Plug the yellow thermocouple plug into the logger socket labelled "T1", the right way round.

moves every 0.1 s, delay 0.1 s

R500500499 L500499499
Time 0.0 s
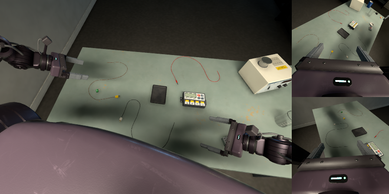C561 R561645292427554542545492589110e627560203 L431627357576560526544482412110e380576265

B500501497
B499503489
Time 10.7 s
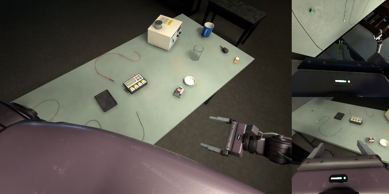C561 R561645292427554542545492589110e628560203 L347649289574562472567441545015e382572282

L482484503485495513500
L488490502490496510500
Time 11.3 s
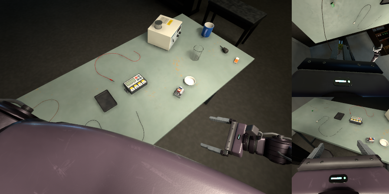C561 R561645292427554542545492589110e628560203 L340644290565568464572462558015e382569284

L501499499
hold
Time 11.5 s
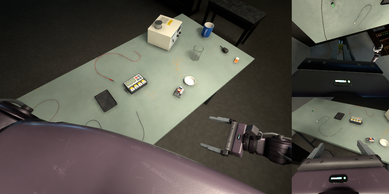C561 R561645292427554542545492589110e628560203 L340644290565568464572462558015e382569284

hold
hold
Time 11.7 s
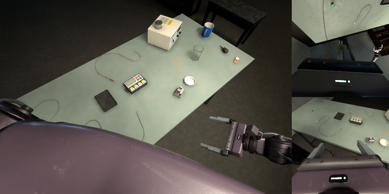C561 R561645292427554542545492589110e628560203 L340644291565568464572462558015e382569284

B503500495
B511499483
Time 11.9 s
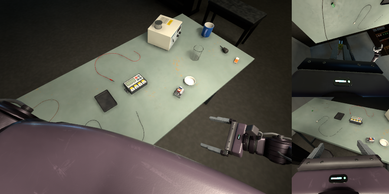C561 R561645292427554542545492589110e628561203 L340644291565568465572462558015e383569285

B523497468
B533496454
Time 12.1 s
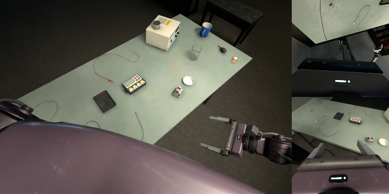C560 R562645293427554542545492589110e630561205 L340645291565567465572461558015e385569290

B541495443
B545494436
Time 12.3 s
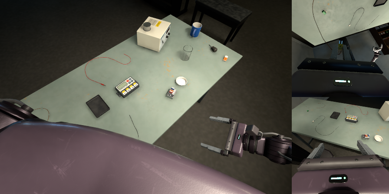C560 R562645293427554542545492589110e629561205 L340644291565568465572461558015e383569286

B548493432
B547493433
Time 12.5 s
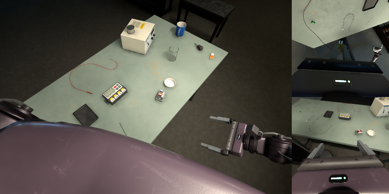C561 R562645292427554542545492589110e628560202 L340644290565567464572462558015e383568283

B543493438
B537494446
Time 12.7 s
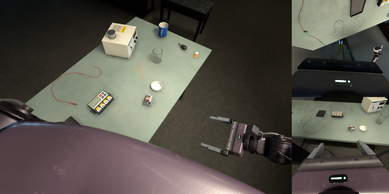C561 R561645292427554542545492589110e628560202 L340644290565567464572462558015e382568283

B529496458
B518498473
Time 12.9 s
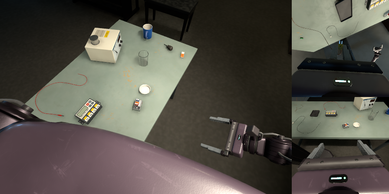C561 R561646291427554542545492589110e627560201 L339644290564568464572462558015e381568283

B508499488
hold
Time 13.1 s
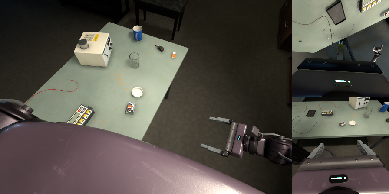C561 R560646291427554542545492589110e626560201 L339644289564568464572462558015e381569282

hold
L500499499500499500500
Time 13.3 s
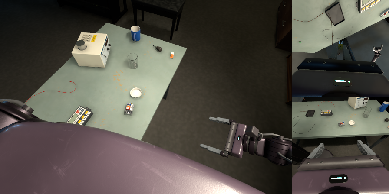C561 R561645292427554542545492589110e628560203 L340644290565568465572462558015e382569284

hold
hold
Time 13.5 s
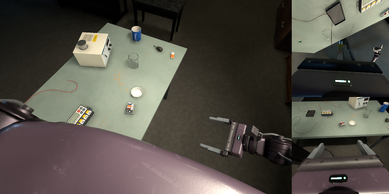C560 R562645293427554542545492589110e628561204 L340644291565567465571462559015e383569285

hold
hold
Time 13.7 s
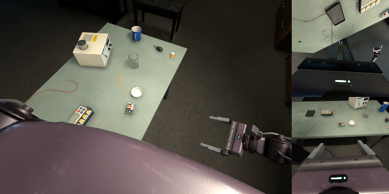C561 R562646292427554542545492589110e628561203 L340644291565567465571462559015e382569284

hold
hold
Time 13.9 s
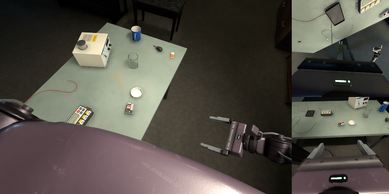C561 R561645292427554542545492589110e628560203 L340644291565568465571462559015e382569284

hold
hold
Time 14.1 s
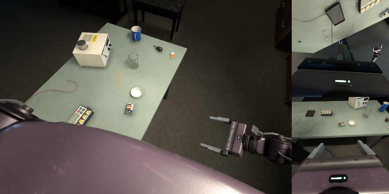C561 R561645292427554542545492589110e628560203 L340644291565567465571462559015e382569284

hold
L501499499
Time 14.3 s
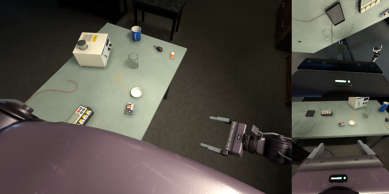C561 R561645292427554542545492589110e628560203 L340644291565567465571462559015e382569284

R500504499e500505501 L501504499e500506500
R500512499e500513501 L501512498e500512500
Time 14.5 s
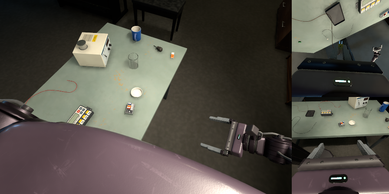C561 R561645292427554542545492589110e628560203 L340644291565568465571462559015e382570284

R501519499e500520501 L501519498e501522500
R501524499e500523502 L500523499e504535497
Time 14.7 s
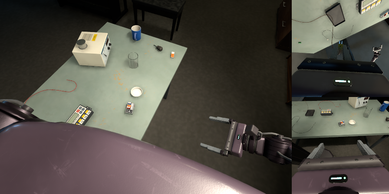C561 R561646292427554542545492589110e628562204 L340644291565568465571462559015e383571284

R500527498e500524503 L501525499e505540495
R500522499e500522501 L501522498e502529498
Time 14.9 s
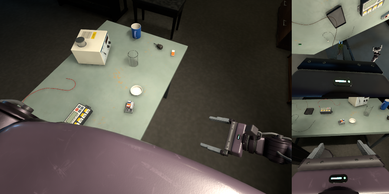C561 R561647292427554542545492589110e628561204 L340646291565568465571462559015e384574283

R501520499e500521500 L501520498e500522500
R501520498e500521500 L501520498e500520501
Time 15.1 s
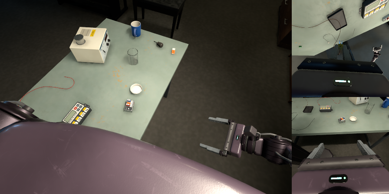C561 R561647292427554542545492589110e628562204 L340646291565567465571462559015e384576283

R501520498e500521500 L501520499e500520501
R501517499e500520499 L500516499e497509503
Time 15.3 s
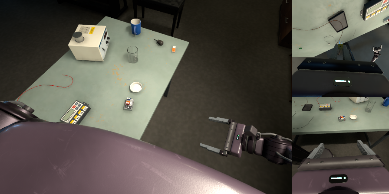C561 R561647292427554542545492589110e628561204 L340646291565567465571462559015e383574283

R500510499e500515498 L500509499e496498505
Le499497502
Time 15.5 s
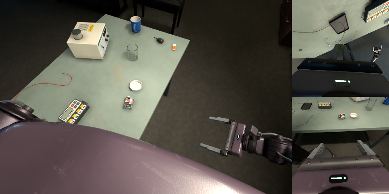C561 R561646292427554542545492589110e628561203 L340644291565567465571462559015e382570284

hold
hold
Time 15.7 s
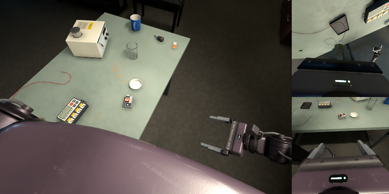C561 R561645292427554542545492589110e628560203 L340643291565568465571462559015e382569284

L502500498
hold
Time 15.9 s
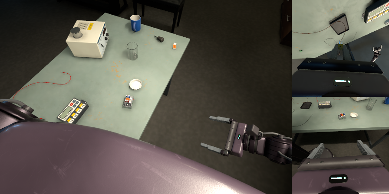C561 R561645292427554542545492589110e628560204 L340644291565568465571462559015e382569284

hold
hold
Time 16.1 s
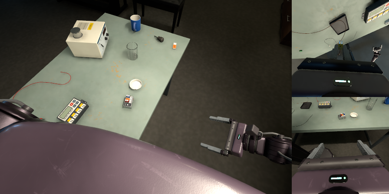C561 R561645292427554542545492589110e628560204 L340644291565567465571462559015e382569284

hold
hold
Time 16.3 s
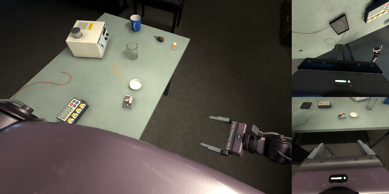C561 R561645292427554542545492589110e628560204 L340644291565567465571462559015e382569284

hold
L504500500499499500500
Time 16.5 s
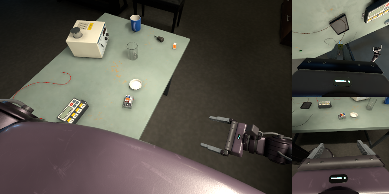C561 R561645292427554542545492589110e628560204 L340644291565567465571462559015e382569284

L508502502
L514503505498498500500
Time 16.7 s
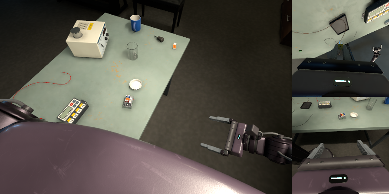C561 R561645292427554542545492589110e628560204 L341645291565567465571463560015e382566285

L521504507496496500500
L527506509494495501500
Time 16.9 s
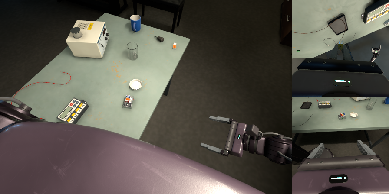C561 R561645292427554542545492589110e628560204 L346646293566566464569464563015e381561286

L533507512493494501500
L538508515493493500500
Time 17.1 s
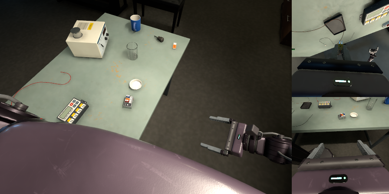C561 R561645292427554542545492589110e628560204 L353648296567564463567469568015e381557287

L541508516492493500500
L542508516492493500500
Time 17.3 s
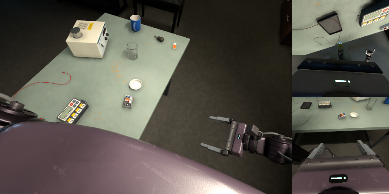C561 R561645292427554542545492589110e628560204 L362650300569562463563473573015e381557287

L542509516492492500500
L542509516491492500500
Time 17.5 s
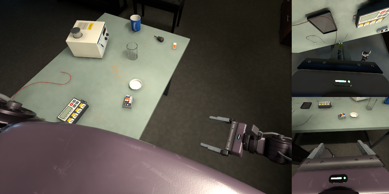C561 R561645292427554542545492589110e628560204 L371652304571560463559478578015e381558287

L541510516491493500500
L540513515490493501500
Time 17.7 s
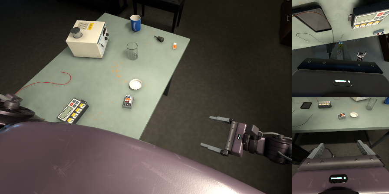C561 R561645292427554542545492589110e628560204 L380654308573558463555483582015e382561289

L538516515490493501500
L534518513491494500500
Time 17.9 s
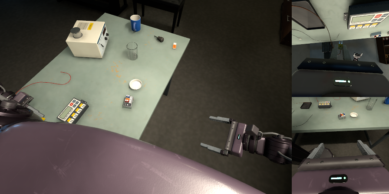C561 R561645292427554542545492589110e628560204 L386657310574556462551489585015e384566291

L529518511493495500500
L522517508495496501500
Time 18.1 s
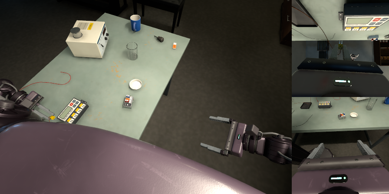C561 R561645292427554542545492589110e628560203 L395662314576553462547496588015e386569293

L516514505496497501500
L510510503498498500500
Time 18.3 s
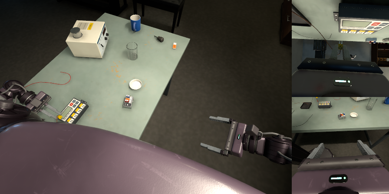C561 R561645292427554542545492589110e628560203 L398666315577552462545499589015e388572294

L506507501
L503504500
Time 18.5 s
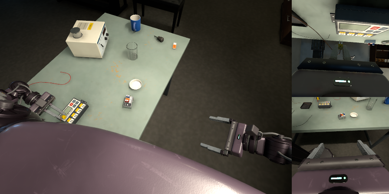C561 R561645292427554542545492589110e628560203 L399667316577552462544499590015e388574294

hold
hold
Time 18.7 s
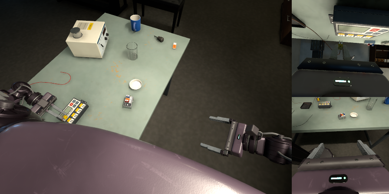C561 R561645292427554542545492589110e628560203 L400668316577552462544499590015e389574294

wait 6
L501499498
hold
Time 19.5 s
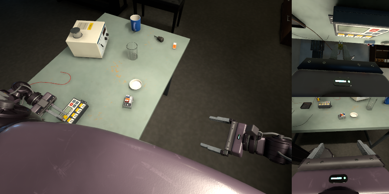C561 R561645292427554542545492589110e628560203 L400668316577552462544499590015e389574294

hold
hold
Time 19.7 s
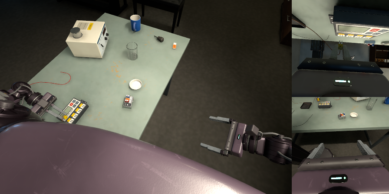C561 R561645292427554542545492589110e628560203 L400668316577552462544499590015e389574294

L500501499499500500500
L500504500
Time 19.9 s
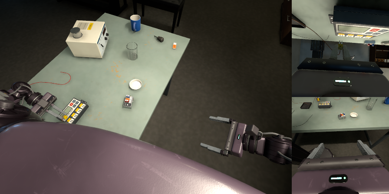C561 R561645292427554542545492589110e628560203 L400668316577551462544500590015e389574294

L500507500500500501500
L499508499
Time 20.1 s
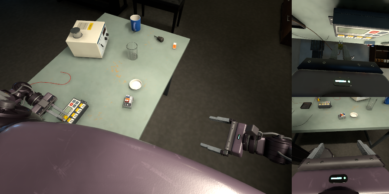C561 R561645292427554542545492589110e628560203 L400670316577552462544500590015e389576294

L499506499
L500503499
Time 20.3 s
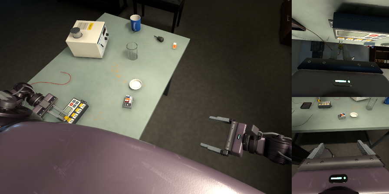C561 R561645292427554542545492589110e628560203 L399671316577552462544500590015e390577294

hold
hold
